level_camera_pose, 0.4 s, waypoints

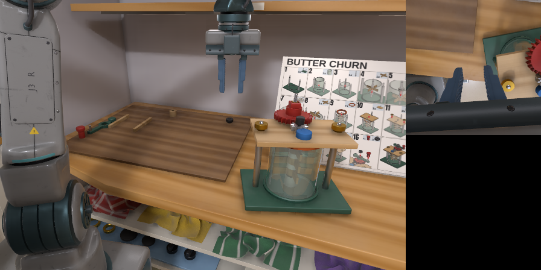R 65 158 608, 1 100 -1, 99 -1 -15, 30. Base. Camera 390, 0 42 91, 100 0 0
R516539402501600499599499485030 B500500500

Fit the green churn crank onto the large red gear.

R486552420501600499598499478030
